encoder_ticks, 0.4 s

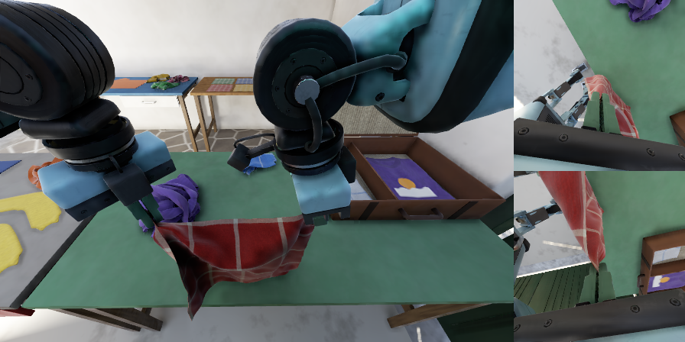R joints 153 19 -103 117 -53 94 -2, 324 -98 1147, 0 -31 -95, 100 1 -1, 2. L joints 143 45 -92 129 121 -93 -48, 324 167 1145, 0 0 -100, 75 -66 -1, 3. Torso joints 454. Base. Head 0 41. Camera 169 0 1377, 75 0 -66, 0 -100 0
3785,2266,874,3380,1442,3116,2022,2,3670,2563,1004,3511,3422,995,1507,3,454,0,0,2048,2047,2519

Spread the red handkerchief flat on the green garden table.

3788,2255,872,3378,1445,3124,2027,0,3664,2564,1012,3516,3422,992,1480,6,454,0,0,2048,2047,2520
